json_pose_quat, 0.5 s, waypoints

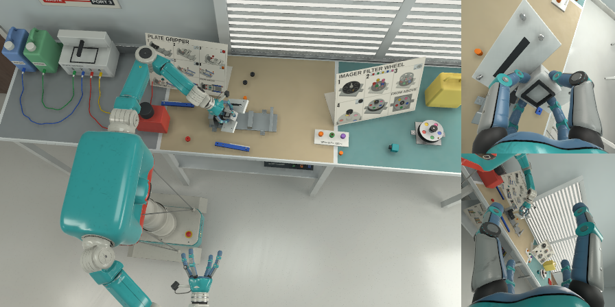R 421 -233 440, -10 99 -7, 92 12 36, 126, tips 0 -73 123, 72 0 123, 0 72 123, -72 0 123. L 435 434 185, 63 -2 -78, 74 -31 60, 49, tips 0 31 122, 25 0 122, 0 -32 122, -26 0 122. Base. Camera 616 -316 1814, -9 32 -94, 99 10 -6
{"right": {"position": [0.421, -0.233, 0.440], "rotation": [0.411, -0.382, -0.626, -0.542], "gripper": 0.126, "thumb": [0.000, -0.073, 0.123], "index": [0.072, 0.000, 0.123], "middle": [0.000, 0.072, 0.123], "ring": [-0.072, 0.000, 0.123]}, "left": {"position": [0.435, 0.434, 0.185], "rotation": [0.201, 0.765, 0.552, 0.265], "gripper": 0.049, "thumb": [0.000, 0.031, 0.122], "index": [0.025, 0.000, 0.122], "middle": [0.000, -0.032, 0.122], "ring": [-0.026, 0.000, 0.122]}, "base": [0.000, 0.000, 0.000]}

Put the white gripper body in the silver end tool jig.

{"right": {"position": [0.420, -0.233, 0.441]}, "left": {"position": [0.461, 0.468, 0.153], "rotation": [0.028, 0.968, 0.229, 0.101], "gripper": 0.034, "thumb": [0.000, 0.004, 0.109], "index": [-0.010, 0.000, 0.100], "middle": [0.000, 0.005, 0.103], "ring": [0.010, 0.000, 0.100]}}
